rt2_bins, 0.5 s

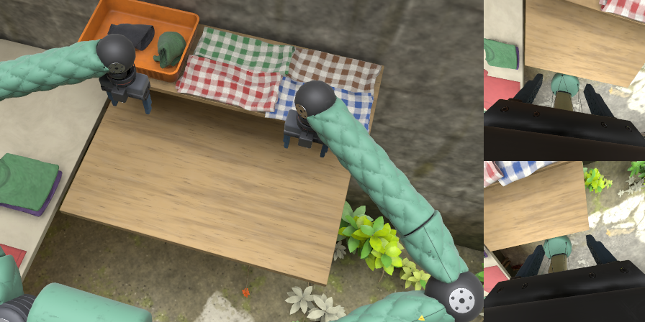R 674 -286 492, 0 0 -100, 0 -100 0, 81. L 670 174 492, 0 0 -100, 1 -100 0, 80. Base. Camera -19 -317 1705, 45 12 -89, 28 -96 1

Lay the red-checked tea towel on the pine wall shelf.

1 128 128 128 128 128 128 67 128 128 128 128 128 128 69 128 128 128
